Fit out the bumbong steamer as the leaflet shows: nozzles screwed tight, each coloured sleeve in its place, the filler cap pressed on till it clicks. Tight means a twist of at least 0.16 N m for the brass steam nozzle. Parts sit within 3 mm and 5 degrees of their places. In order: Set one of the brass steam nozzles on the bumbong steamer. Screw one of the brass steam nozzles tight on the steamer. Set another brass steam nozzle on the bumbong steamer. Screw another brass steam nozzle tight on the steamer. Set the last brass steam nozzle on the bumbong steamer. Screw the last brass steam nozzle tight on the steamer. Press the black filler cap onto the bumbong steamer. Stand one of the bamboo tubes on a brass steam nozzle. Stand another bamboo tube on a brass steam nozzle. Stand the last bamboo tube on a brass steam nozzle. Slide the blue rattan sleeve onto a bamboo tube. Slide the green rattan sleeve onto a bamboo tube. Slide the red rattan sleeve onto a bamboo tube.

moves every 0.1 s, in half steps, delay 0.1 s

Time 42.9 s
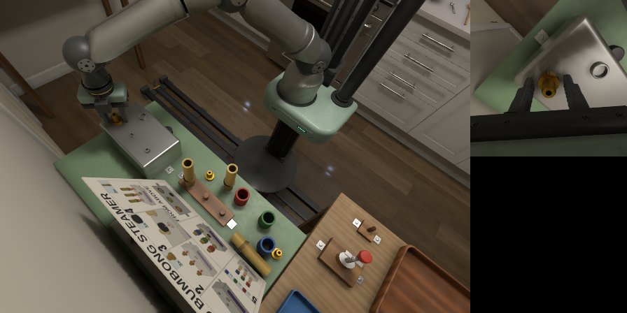C560 R430655363500600500597500526043e509571399

R500502500500390500500
R500502500500390500500
R500500500500390500500
R500500500500390500500
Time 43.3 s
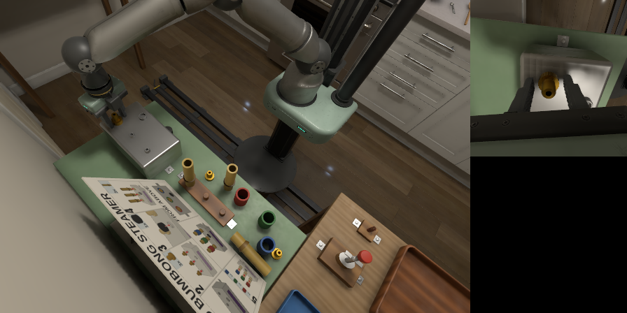C560 R429655363500600500534500594043e506573405

R502500501500392500500
R500500500498408499500
R500500500498428499500
R500500500500454500500
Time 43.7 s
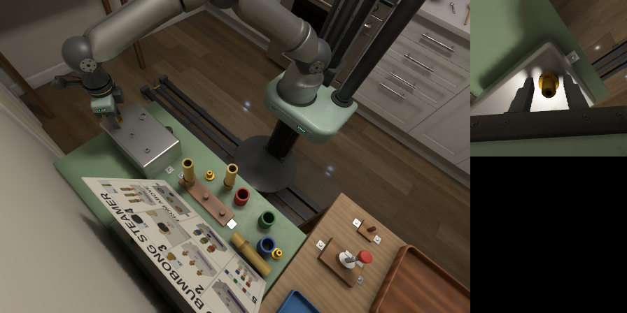C560 R429655363500600500465500594043e504574409

R501500498500476500480
R500500500500490500500
hold
hold
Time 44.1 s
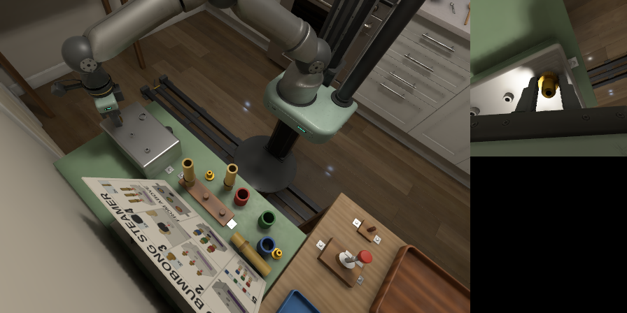C560 R430655363500600500455500589030e504575410

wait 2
R500500500500526500504
R500500500500556500500
R500500500500584500500
R500502500500604500500
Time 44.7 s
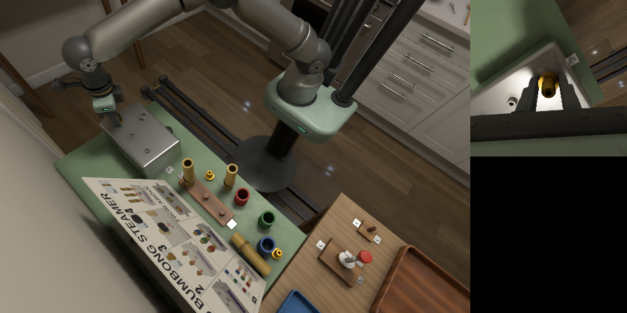C560 R430655363500600500482500598030e505574408

R500502500500612500500
R500502500500614500500
R500502500502614501500
R500502500502614501500
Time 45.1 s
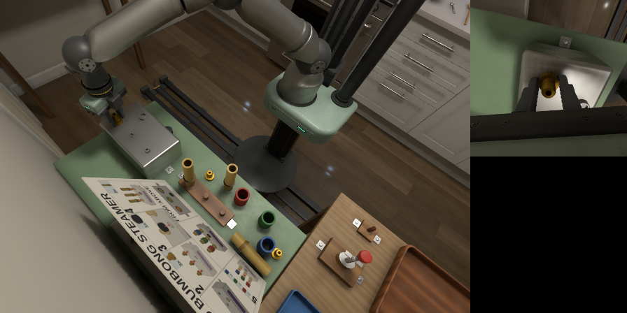C560 R430655363500600499554500584030e507572404

R500502500500614500500
R500502500500614500500
R500502500500614500500
R500502500500614500500
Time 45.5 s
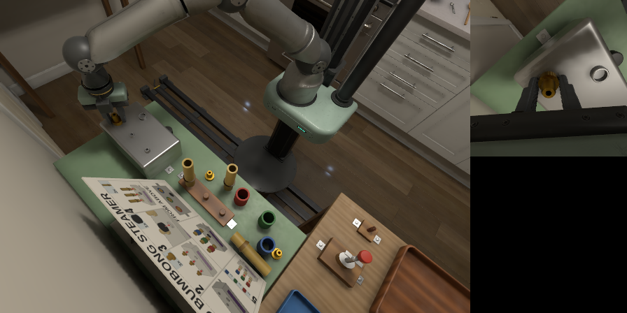C560 R430655363500600500599500513030e509571399

R500502500500614500500
R500502500500614500500
R500502500500612500500
R500502500500612500500
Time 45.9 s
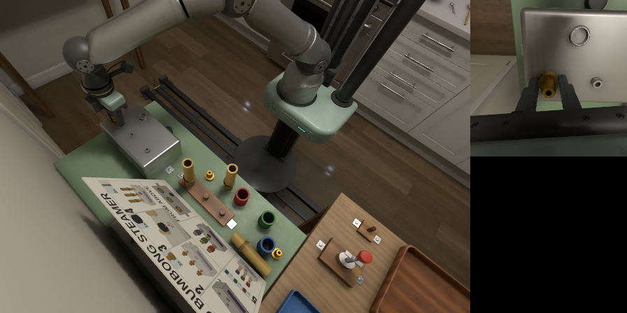C560 R430655363500600500566500425030e512570392

R500502500500614500500
R500502500500614500500
R500502500500614500500
R500502500500614500500
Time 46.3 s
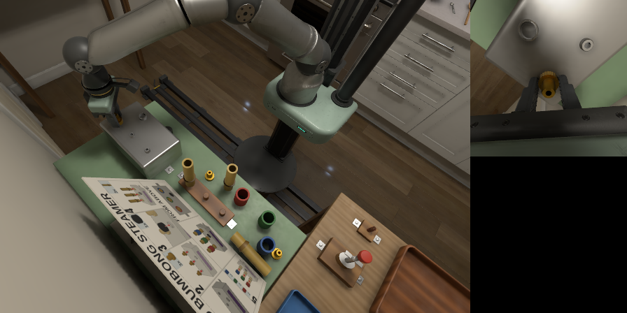C560 R430655363500600500485500401030e513571386

R500502500500614500500
R500502500500614500500
R500502500500614500500
R500502500500614500500
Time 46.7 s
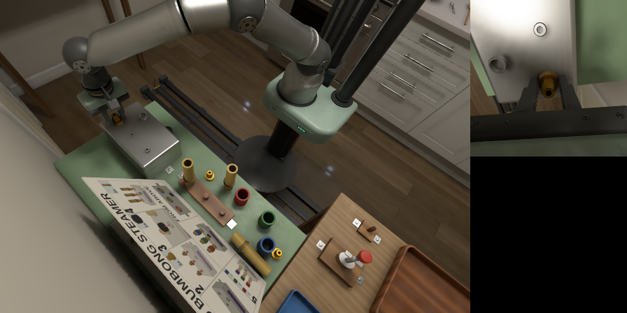C560 R430655363500600500415500448030e515573381

R500502500500614500500
R500502500500614500500
R500502500500614500500
R500502500500610500500
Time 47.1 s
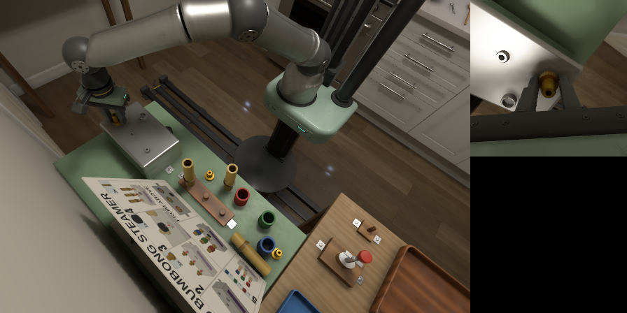C560 R430655363500600500405500532030e516575376

R500502500500600500500
R500502500500584500500
R500502500501564498500
R500502500503546500500
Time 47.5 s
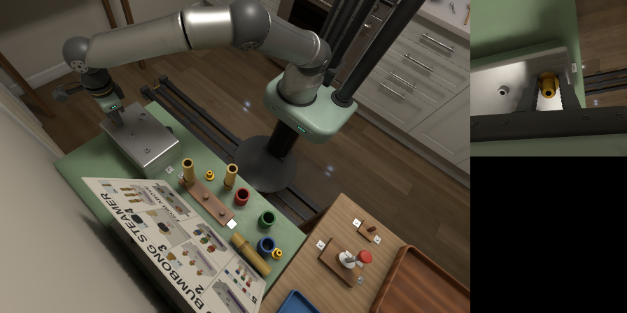C560 R430655363500600500448500585030e517577373

R500502500500526500500
hold
R500502500500502500500
hold
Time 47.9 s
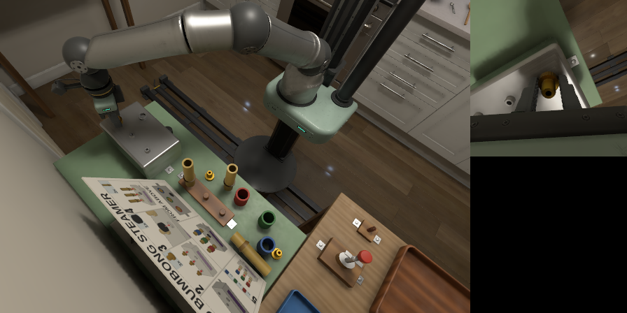C560 R430655363500600500462500592030e517577372

R500502500500502500500
R500502500500514500500
R500500500500526500500
R500500500500520500500
hold
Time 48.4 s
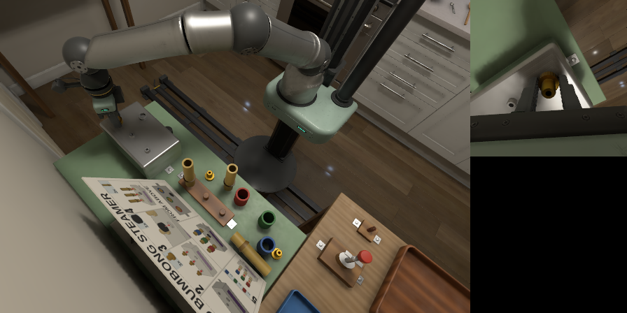C560 R430655363500600500471500596030e518578372

hold
R500500500500502500512
hold
hold
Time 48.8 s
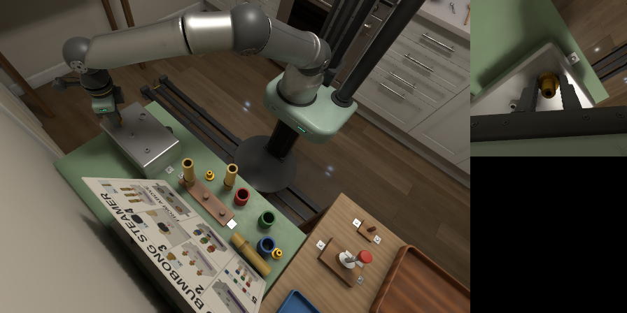C560 R430655363500600500475500597042e518578372

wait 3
R500494500
R500482500
R500456500
R501436498500498500500
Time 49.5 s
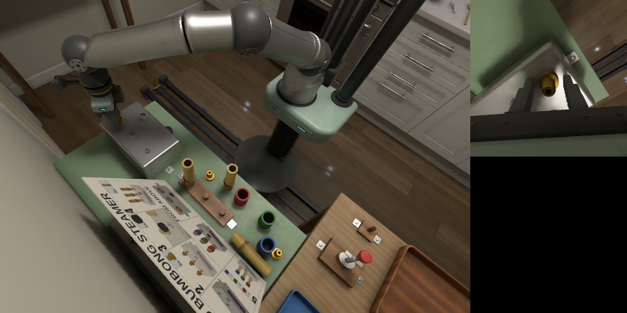C560 R430653363500600500475500597042e518577372

R512428492500492500500
R525434482500486500500
R545456465500472500500
R567480451501460498500
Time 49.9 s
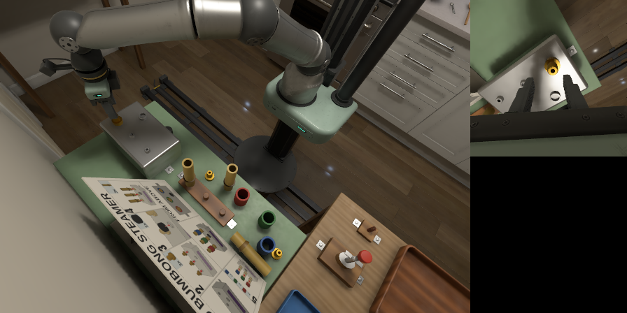C560 R434638360500600500467500594042e524569372

R584494437501452498500
R592498430500446500497
R593500429500444500500
R593500429500444500500
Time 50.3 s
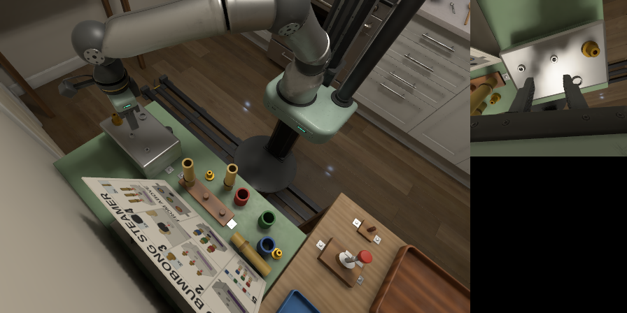C560 R449636348500600500438500578038e536561370

R594500427500444500500
R596500429500444500500
R594500430501444498500
R593500429501444498500
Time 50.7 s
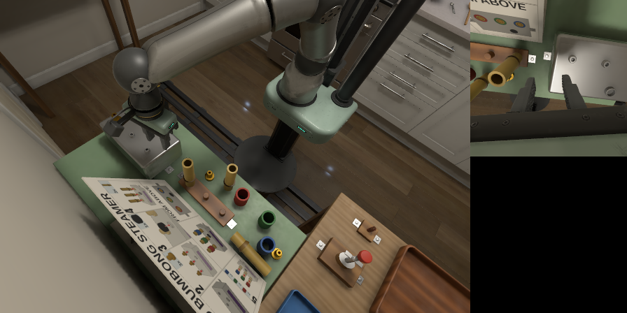C560 R470636332500600500411500545039e550553369

R593500429500444500500
R594498430500444500500
R594498430500444500500
R593500429501444498500
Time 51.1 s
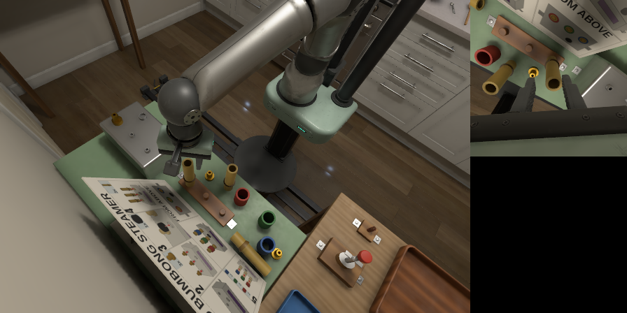C560 R491636316499600500400499503039e560550369

R593502429500444497500
R593502429498444499500
R594500430500444500500
R596502429500446500500
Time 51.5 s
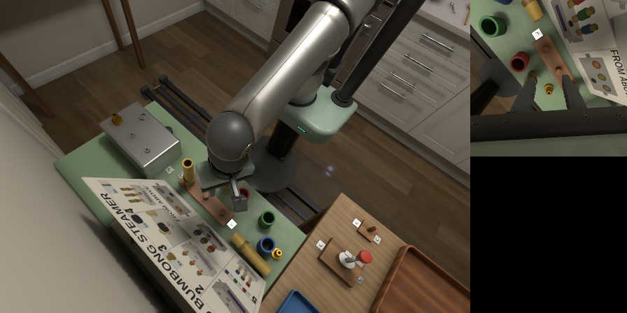C560 R515636299500600500411500455039e568549366

R594516427500446500500
R593534429500444500500
R593560429498444499500
R590580432498446499500
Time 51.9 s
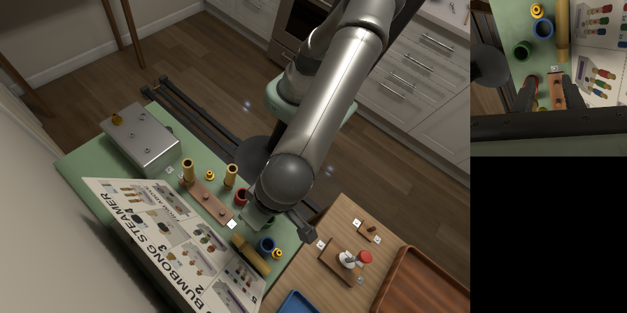C560 R535642283499600500437500422039e572554359

R577586442500454500500
R561576455500464500500
R539550472500478500500
R519524487498490499500
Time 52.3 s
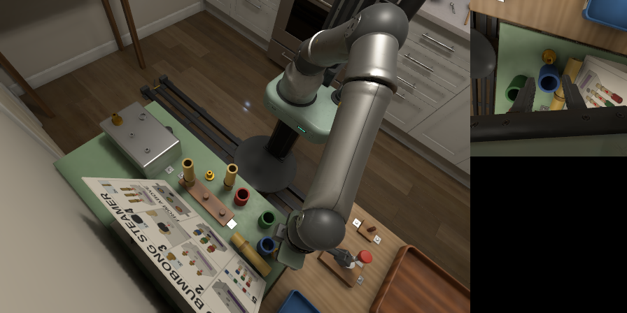C560 R550658272500600501463500407039e575562351

R507508495498496499500
hold
hold
hold
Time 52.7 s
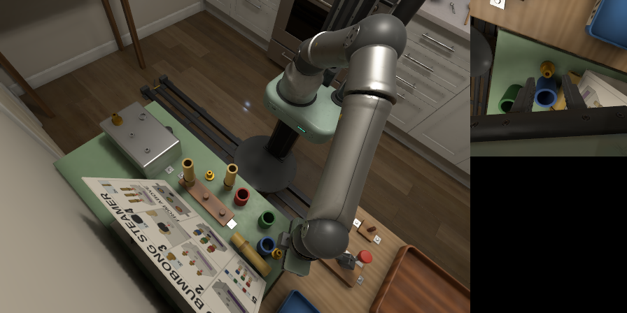C560 R552661270500600500468500405039e575564349

R497506503
R497516503
R496530505
R497542503
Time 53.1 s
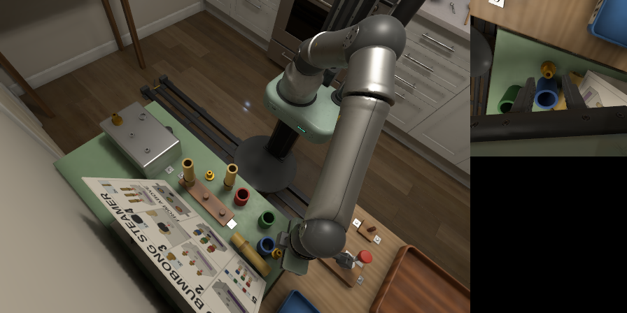C560 R552664271500600500468500405039e575565348

R497548503
R500546500
R500532500
R500518500
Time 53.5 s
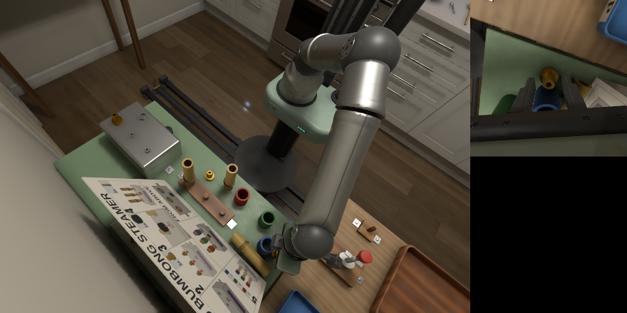C560 R552673271500600500468500405039e574568346

R500508500
hold
hold
R500500500500500500461
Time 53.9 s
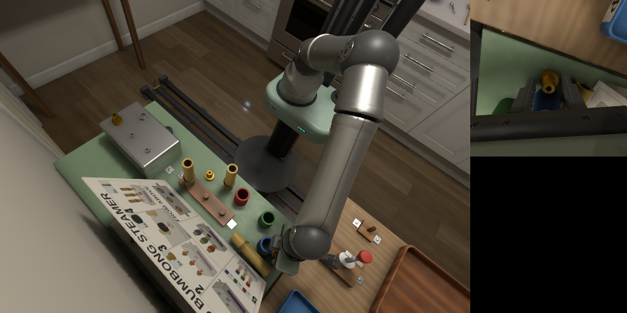C560 R552675271500600500468500405039e574569345

hold
hold
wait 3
R500492500
R500480500
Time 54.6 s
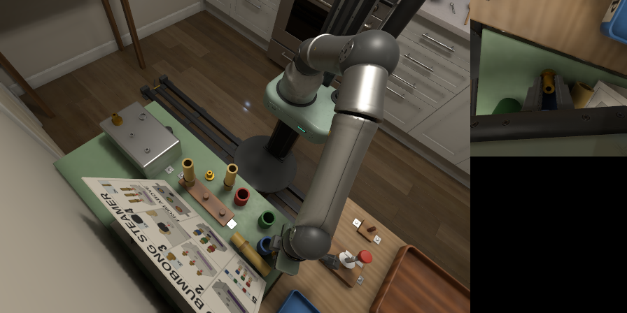C560 R552675271500600500468500405018e574569345

R500454500
R500430500
R500412500
R499406502
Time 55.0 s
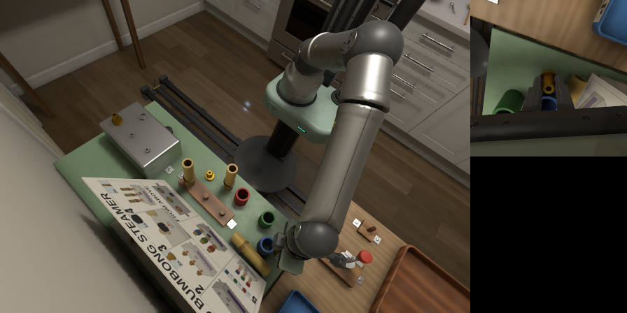C560 R552665271500600500468500405018e575565348

R493402505500494500500
R485406511500484500500
R465418526500464500500
R444434539500444500500
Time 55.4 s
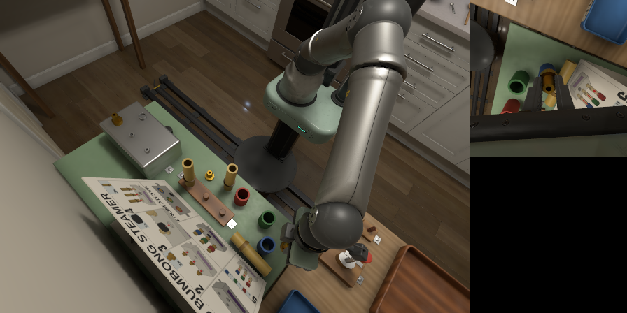C560 R549642273500600499477499403018e573555357

R428462552500428500500
R421484557503416500500
R416496560503410500500
R415500562500410500500
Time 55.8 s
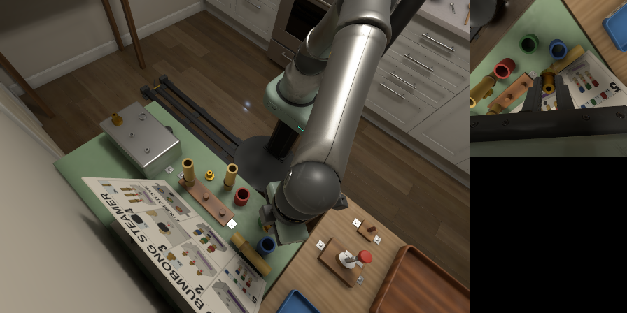C560 R533635284500600500534500406018e564550366

R415500562500412500500
R415498562500410500500
R416500560500410500500
R415500562502412501500
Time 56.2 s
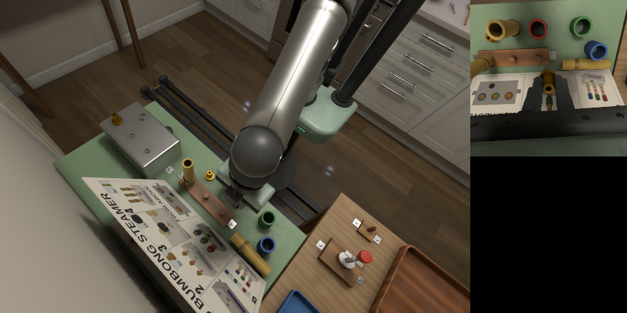C560 R517635296500600500581500442018e556548373

R415500562502412501500
R415498562500410500500
R415498562500410500500
R415500562500410500500
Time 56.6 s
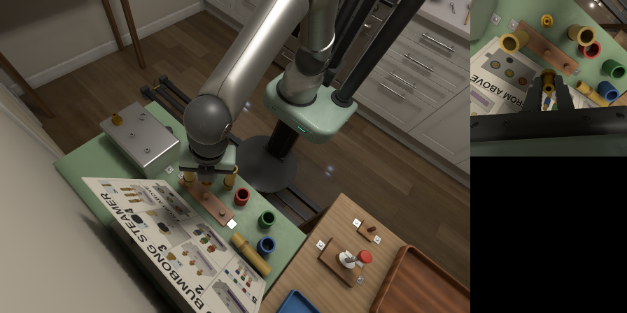C560 R498635310500600500600500506018e547547381

R416500560500410500500
R415500562500410500500
R416500560500410500500
R415500562500410500500
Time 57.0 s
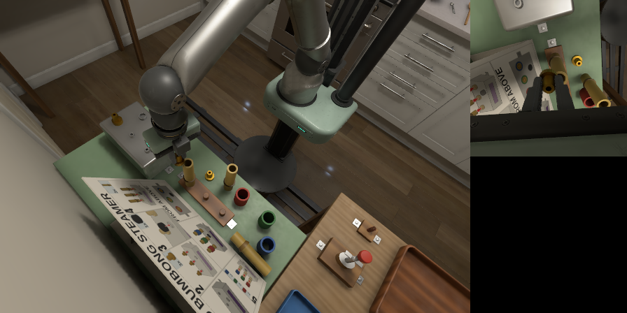C560 R477635326500600500568500574018e534550390

R415500562500410500500
R415500562499410502500
R416500560499412502500
R420502559500414500500
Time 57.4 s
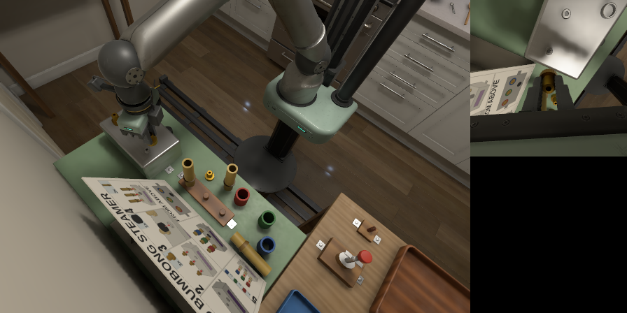C560 R460635338500600500514500599018e526554396

R429510551502426501500
R444518542502440501500
R467522524500462500500
R483520512500482500500
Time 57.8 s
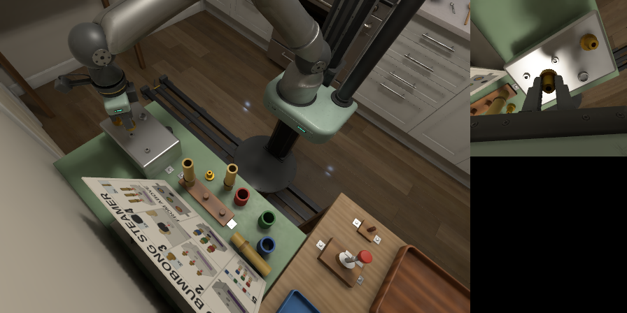C560 R445637349500600501459499591018e516561402

R495512503
R499504502499498502500
hold
hold
